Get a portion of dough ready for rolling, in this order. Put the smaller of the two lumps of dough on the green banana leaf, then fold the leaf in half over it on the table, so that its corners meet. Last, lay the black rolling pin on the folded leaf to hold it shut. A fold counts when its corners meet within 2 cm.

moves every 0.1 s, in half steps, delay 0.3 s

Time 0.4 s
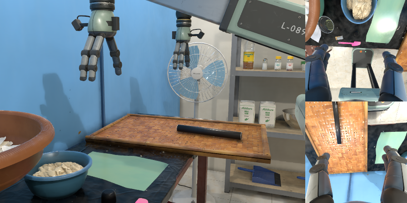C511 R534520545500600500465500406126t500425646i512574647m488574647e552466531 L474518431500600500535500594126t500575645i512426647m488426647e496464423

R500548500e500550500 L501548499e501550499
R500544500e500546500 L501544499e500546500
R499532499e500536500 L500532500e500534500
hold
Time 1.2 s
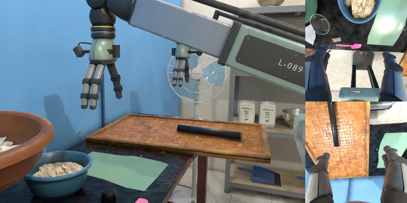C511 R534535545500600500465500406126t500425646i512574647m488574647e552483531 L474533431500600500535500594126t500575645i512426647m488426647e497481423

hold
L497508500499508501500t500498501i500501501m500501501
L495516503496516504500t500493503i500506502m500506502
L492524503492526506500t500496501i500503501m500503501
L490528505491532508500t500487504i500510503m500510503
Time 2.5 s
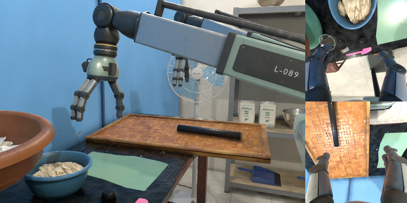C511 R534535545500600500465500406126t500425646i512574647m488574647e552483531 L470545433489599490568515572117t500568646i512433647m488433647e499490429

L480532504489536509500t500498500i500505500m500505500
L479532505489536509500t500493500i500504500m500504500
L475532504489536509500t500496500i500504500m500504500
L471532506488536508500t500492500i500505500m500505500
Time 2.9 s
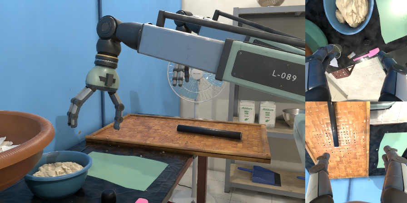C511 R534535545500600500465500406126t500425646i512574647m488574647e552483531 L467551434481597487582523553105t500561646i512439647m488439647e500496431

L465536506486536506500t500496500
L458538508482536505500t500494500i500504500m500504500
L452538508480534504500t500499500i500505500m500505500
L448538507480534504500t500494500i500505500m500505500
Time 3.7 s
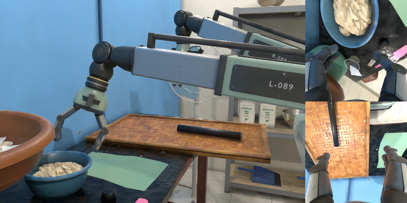C511 R534535545500600500465500406126t500425646i512574647m488574647e552483531 L453565436467593480594534506083t500551646i512450647m488450647e496510437

L438534506480534504500t500495500i500505500m500505500
L441534506480534504500t500495500i500505500m500505500
L448530504483530504500i500505500m500505500
L459524504488524505500t500497500i500503500m500503500
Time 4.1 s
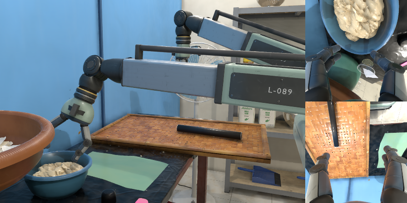C511 R534535545500600500465500406126t500425646i512574647m488574647e552483531 L441572437461589476592536481071t500543646i512455647m488455647e489517440

L475514501492514503500t500489498i500509499m500509499
Lt500499500i500501500m500501500
L499500501t500502500i500501500m500501500
Lt500505501
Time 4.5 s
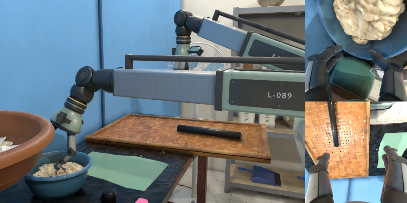C511 R534535545500600500465500406126t500425646i512574647m488574647e552483531 L432577438455585475586534462062t500539646i512460647m488460647e482524442

hold
hold
hold
hold
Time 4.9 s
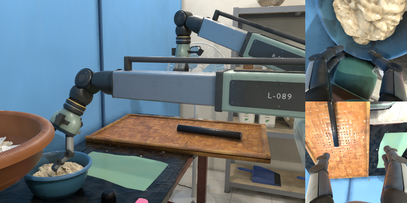C511 R534535545500600500465500406126t500425646i512574647m488574647e552483531 L431578438454585475585534460059t500539646i512462647m488462647e482525443

L501496499
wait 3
L493514496500502500500
L488532492500504500500
L485556489
L487568491500504500500
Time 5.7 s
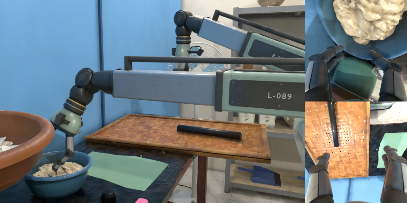C511 R534535545500600500465500406126t500425646i512574647m488574647e552483531 L431577438454585475585534460059t500539646i512462647m488462647e482525443

L490568493
L494558495
L498542496
L500528497
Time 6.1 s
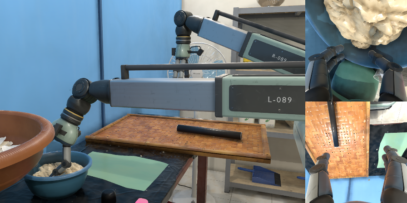C511 R534535545500600500465500406126t500425646i512574647m488574647e552483531 L429586437453585475584534459059t500539646i512462647m488462647e480532441

L501516499
Lt500502500
Lt500504500m500499500
hold
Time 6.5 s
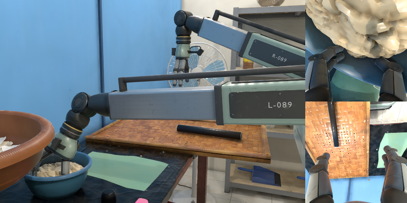C511 R534535545500600500465500406126t500425646i512574647m488574647e552483531 L428594437453585476584535458058t500537645i512462646m488463646e479540441

R500498500 Lt500506500
Lt500497501i500505500m500504500
Lm500505500
Lt500496501
Lt500495500i500505500
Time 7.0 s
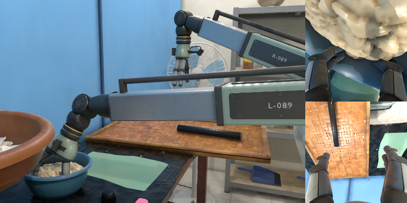C511 R534535545500600500465500406126t500425646i512574647m488574647e552483531 L428595437453585476584535458056t500536645i512462646m488463646e479540441

Lt500495500i500505500m500505500
Lt500495500m500505500
Lt500495500i500505500
Lt500495500i500505500m500504501
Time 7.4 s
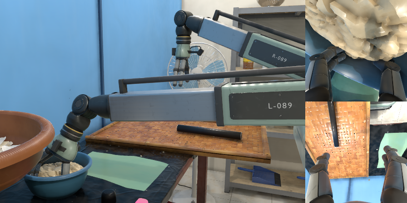C511 R534535545500600500465500406126t500425646i512574647m488574647e552483531 L428596437453585476584535458048t500531645i512464647m488467646e480541441

Lt500495500i500505500m500504501
Lt500495500i500501500m500504501
Lt500495500m500505500
Lt500494500m500506500
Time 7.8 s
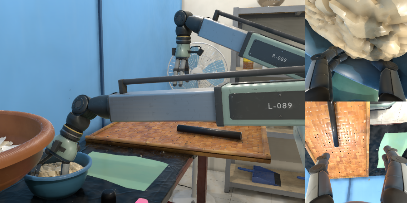C511 R534535545500600500465500406126t500425646i512574647m488574647e552483531 L428596436453585476584535458041t500527646i512467647m488471646e479541441

Lt500494500m500506500
Lt500494500i500501500m500506500
Lt500493500m500506500
Lt500493499m500506499
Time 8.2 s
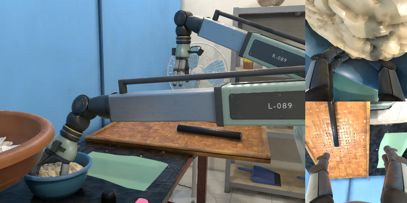C511 R534535545500600500465500406126t500425646i512574647m488574647e552483531 L428596436453585476584534458035t500523646i512466647m488476647e479541441

Lt500493499m500507499
Lt500497499m500507499
hold
Lm500506499
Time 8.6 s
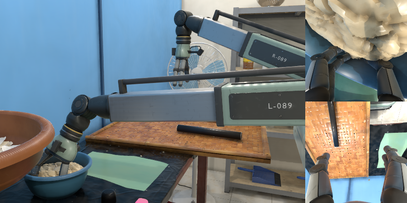C511 R534535545500600500465500406126t500425646i512574647m488574647e552483531 L428596436453585476584534458028t500518646i512466647m488480647e479541441

Lm500507499
hold
Lm500506499
Lm500507499
hold
Lm500507499
Lm500507499
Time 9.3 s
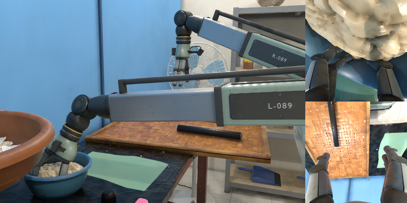C511 R534535545500600500465500406126t500425646i512574647m488574647e552483531 L428596436453585476584534458024t500518646i512466647m488487647e479541441

Lm500507499
Lm500508499
Lm500508499
Lt500497499m500504498
Lt500494498i500504499m500506497
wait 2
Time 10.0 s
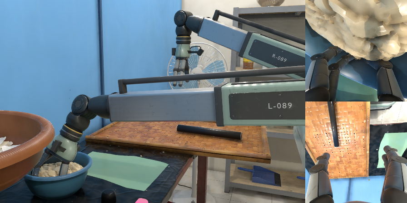C511 R534535545500600500465500406126t500425646i512574647m488574647e552483531 L428596436453585476584534458022t500518646i512466647m488491649e479541441

L499496499
L499490499
L497482497
L497476497
R501498499 L500470497
L501464499i500501500
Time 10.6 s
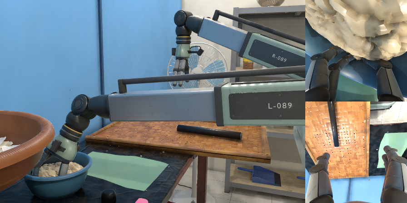C511 R534535545500600500465500406126t500425646i512574647m488574647e552483531 L428595436453585476584534458018t500515645i512467646m488492647e479540441

L501462501
L501462501
L503466503
L503474503
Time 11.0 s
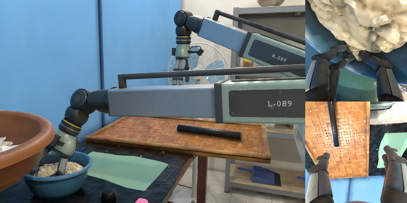C511 R534535545500600500465500406126t500425646i512574647m488574647e552483531 L428591436453585476584534458016t500515645i512469646m488493647e479536440

L501484501
hold
hold
hold
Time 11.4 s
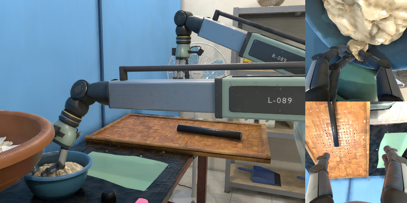C511 R534535545500600500465500406126t500425646i512574647m488574647e552483531 L428585436453585476584534458015t500514645i512470646m488493647e479531441

L503482503503500500500
L506464508504500498500
L511446512505498497500
L512436516507498495500
L517432523510498495500
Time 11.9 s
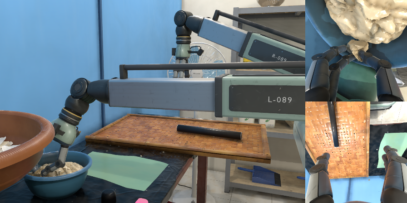C511 R534535545500600500465500406126t500425646i512574647m488574647e552483531 L428584437453585476584534458015t500514645i512470646m488494647e480530441

L523436534511500494500
L535452553514502491500
L542468570515506489500
L548486581516508488500
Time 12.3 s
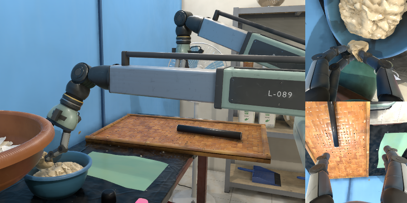C511 R534535545500600500465500406126t500425646i512574647m488574647e552483531 L430573440455587479585534460015t500514645i512470646m488494647e480520441

L550494585516508488500
L550500588518508489500
L550502588518506489500m500503499
L550502588516508488500
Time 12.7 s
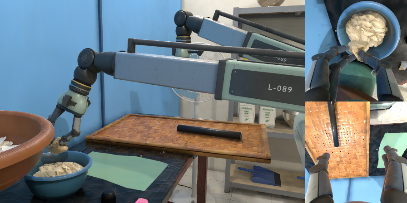C511 R534535545500600500465500406126t500425646i512574647m488574647e552483531 L437567451460591489586533461014t500514645i512470646m488494647e484513447

L550502585516508488500
L551504586518508486500
L550508585519508488500
L547522582516508488500m500503499
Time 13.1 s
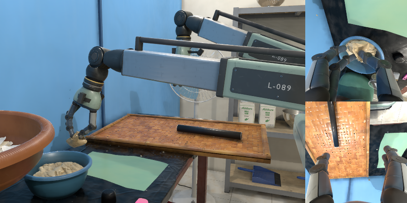C511 R534535545500600500465500406126t500425646i512574647m488574647e552483531 L446567468467594500587531461014t500514645i512470646m488495647e488511455

L541540574515506489500i500501500
L532562561
L522580544505502497500
L516592530t500497499
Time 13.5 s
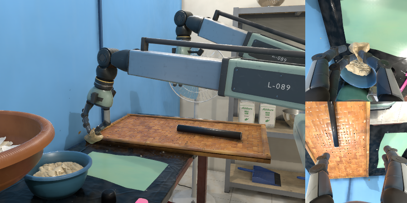C511 R534535545500600500465500406126t500425646i512574647m488574647e552483531 L456569484474596512587528459014t500513645i512470646m488495647e492512463

L510594522
L505576512
L503556505
L503536500
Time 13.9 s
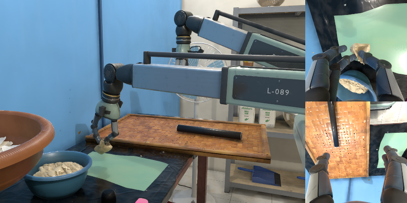C511 R534535545500600500465500406126t500425646i512574647m488574647e552483531 L460583494477596516587527459013t500513645i512470646m488495647e494524469

L501526499
L500514500m500503499
hold
hold
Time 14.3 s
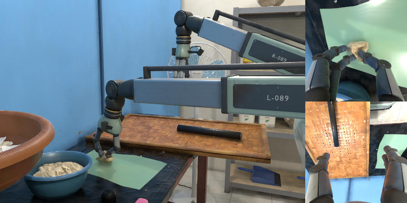C511 R534535545500600500465500406126t500425646i512574647m488574647e552483531 L461595496477596516587527459012t500513645i512471646m488495647e495534470

Lt500498500
L500498497
hold
Li500501500m500503499
Lt500498499
hold
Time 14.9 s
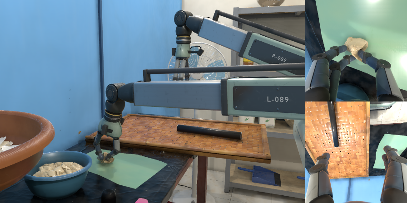C511 R534535545500600500465500406126t500425646i512574647m488574647e552483531 L461597496477596516587528459012t500512645i512471646m488495647e495536470

Li500501500
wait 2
L502500504
L505500510
L506502511
L505504510
L503504505
hold
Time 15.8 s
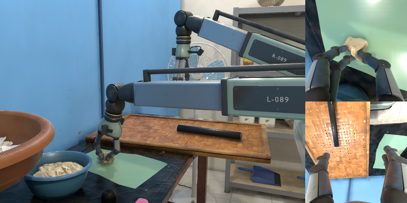C511 R534535545500600500465500406126t500425646i512574647m488574647e552483531 L461597496477596516587527459011t500512645i512472646m488496647e495536471

hold
hold
hold
R499500499500510500500
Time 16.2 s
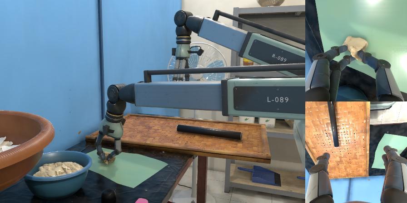C511 R534535545500600500465500406126t500425646i512574647m488574647e552483531 L462598498477596516587528459010t500512645i512472646m488496647e495537472

R499504499499520501500t500506502i500495501m500495501 L500498500t500501500i500503500m500499499
R497508500497530500500t500504500i500496500m500496500 Lt500505501i500507501m500492500
R499508501497534500500t500508503i500494502m500494502 Lt500509501m500485500
R496508502497538500500t500519504i500486504m500486504 Lt500510501i500506500m500484500
R497510500496538502500t500502499i500497499m500497499
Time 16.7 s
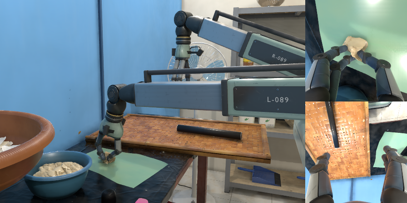C511 R533536545500600500458499409126t500427646i512571647m488571647e552483531 L462598498477596516587528459011t500512645i512473646m488495646e495537472

R497510500496540502500i500500498m500500498 Lt500505500i500501499m500493500
R499510501497540500500t500493496i500504497m500504497 L500496500t500505500i500497500m500494500
R497508500497540500500t500499498i500500498m500500498 Li500496500
R497508500499538501500t500504499i500497499m500497499 Lt500505500i500494500m500495500
